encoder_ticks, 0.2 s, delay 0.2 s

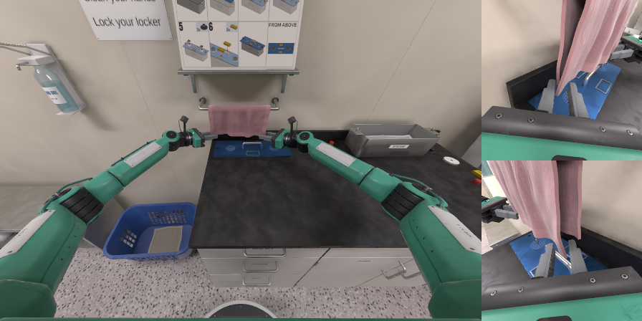R joints 65 34 -70 70 133 -23 -68, 827 -111 96, 57 79 -21, 81 -58 2, 23. L joints 62 34 -63 67 130 -30 -68, 835 138 93, 56 -80 -21, -82 -57 0, 21. Torso joints 589. Base. Head 0 41. Camera 141 0 537, 75 0 -66, 0 -100 0
2790,2439,1251,2849,3561,1784,1278,23,2756,2432,1334,2805,3528,1701,1271,21,589,0,0,2048,2049,2518

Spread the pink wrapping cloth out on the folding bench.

2790,2440,1251,2851,3561,1785,1280,12,2756,2432,1333,2805,3528,1701,1272,11,589,0,0,2048,2050,2518
